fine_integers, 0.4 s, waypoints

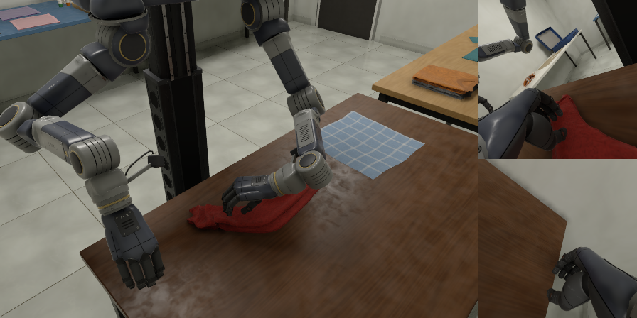R 465 -382 253, 0 0 -100, 100 0 0, 28, tips 15 25 124, 21 69 125, 4 68 125, -12 69 122, -28 71 109. L 366 -96 171, -25 -26 -93, 65 67 -36, 21, tips 15 -29 124, 21 -65 125, 4 -64 125, -13 -65 121, -27 -65 109. Base. Camera 927 -499 835, -65 47 -59, 60 80 -1
46512,-38234,25271,22222,22186,-55,2808,1479,2538,12442,2128,6851,12490,363,6842,12491,-1214,6858,12185,-2751,7115,10947,36608,-9555,17063,-11109,-27432,5073,2065,1497,-2885,12399,2149,-6513,12549,418,-6388,12524,-1268,-6505,12130,-2744,-6542,10937,0,0,0

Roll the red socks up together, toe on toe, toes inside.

46510,-38246,25264,22222,22185,-55,2843,1477,2549,12442,2125,6857,12488,370,6821,12460,-1212,6864,12182,-2810,7073,10935,34157,-12123,19679,-11839,-29293,-1020,2143,1520,-2859,12401,2076,-6456,12515,418,-6480,12536,-1266,-6534,12129,-2728,-6760,10934,-21,21,0
